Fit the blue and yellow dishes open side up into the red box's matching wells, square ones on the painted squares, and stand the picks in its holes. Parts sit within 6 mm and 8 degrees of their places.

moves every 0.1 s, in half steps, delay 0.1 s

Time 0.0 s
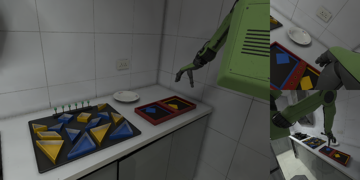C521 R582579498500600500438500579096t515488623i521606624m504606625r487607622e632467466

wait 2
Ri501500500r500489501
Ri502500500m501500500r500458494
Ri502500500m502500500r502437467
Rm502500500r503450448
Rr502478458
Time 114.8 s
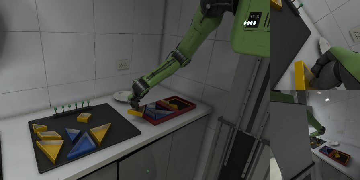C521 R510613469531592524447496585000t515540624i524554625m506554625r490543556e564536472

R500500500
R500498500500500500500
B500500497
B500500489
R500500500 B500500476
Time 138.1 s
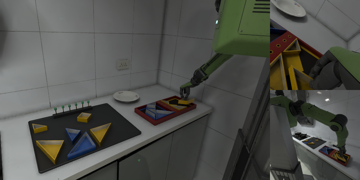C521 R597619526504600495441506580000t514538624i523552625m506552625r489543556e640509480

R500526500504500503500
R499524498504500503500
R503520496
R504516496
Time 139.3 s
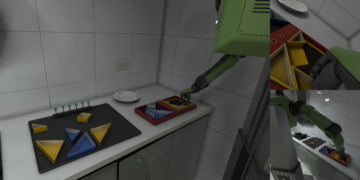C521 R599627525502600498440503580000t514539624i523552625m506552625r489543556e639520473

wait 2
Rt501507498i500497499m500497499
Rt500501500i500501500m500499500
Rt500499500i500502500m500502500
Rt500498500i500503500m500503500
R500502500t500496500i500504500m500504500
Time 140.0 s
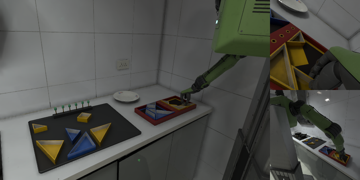C521 R599627525503600498440503580002t515537625i524554625m506554625r489543556e639520473

Rt500495500i500506500m500506500r500499502
Rt500497500r501498506
Ri500504500r501497507
Rr500498506
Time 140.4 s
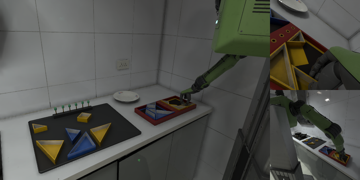C521 R599628525502600498440503580012t514533625i524560625m506560625r490541561e639520473

Rm500501500r500499504
Rr500500503
hold
R500494500
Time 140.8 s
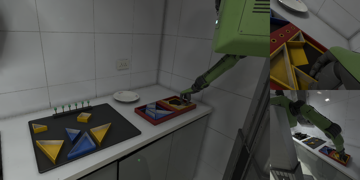C521 R599628525502600498440503580013t515533625i524561625m506561625r490540565e639520473

R500484500497500499500
R498470501496500497500
R498458501494500496500
R504456509495500494500
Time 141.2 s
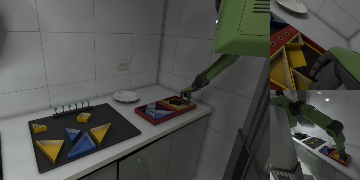C521 R599622525504600496441506580013t515533625i524561625m506561625r490540566e640513477

R522464521499502489500
R533478530504506487500
R539492532507506487500
R532500524507504492500
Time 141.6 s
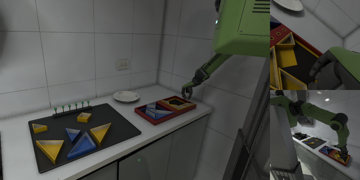C521 R605617531512599498444509582013t515533625i524561625m506561625r490540566e640506482

R517502512
hold
R499500498
hold
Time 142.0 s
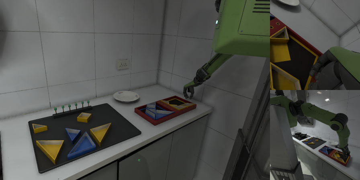C521 R607617532513599499444508583013t515533625i524561625m506561625r490540566e640506482

hold
hold
B500500505
B500500514
B500500525
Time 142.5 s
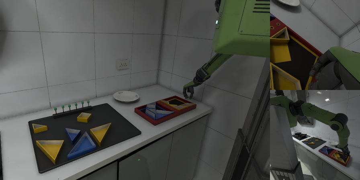C521 R606617532513599499443508582013t515533625i524561625m506561625r490540566e639506482

R497498499 B500500535
R496498500 B500500545
B500500554
B500500561
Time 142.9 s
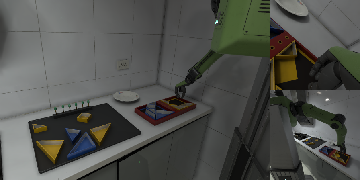C521 R585617532513599501433508574013t515533625i524561625m506561625r490540566e625506487

R499500498 B500500567
B500500573
B500500578
R499498498 B500500581
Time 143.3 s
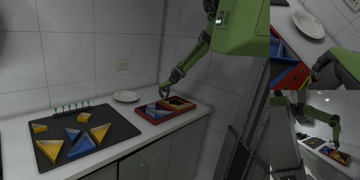C521 R557617528513599503421508561013t515533625i524561625m506561625r490540566e608506491

B500500584
B500500585
B500500584
B500500581
